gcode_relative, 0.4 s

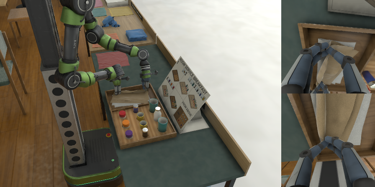R 242 -33 50, 0 4 -100, -2 -100 -4, 0, tips 0 -7 146, 12 1 147, -12 4 148. L 437 -37 52, -1 1 -100, 5 -100 -1, 0, tips 0 4 146, 12 -7 148, -12 -5 147. Base. Camera 105 -1379 1135, 17 76 -63, 98 -22 -1

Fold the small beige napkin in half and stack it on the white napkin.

T1 G91 G1 X-0.4 Y-3.2 Z4.4 A0.0 B0.0 C0.0 S0.1
T2 G91 G1 X0.5 Y-2.8 Z3.3
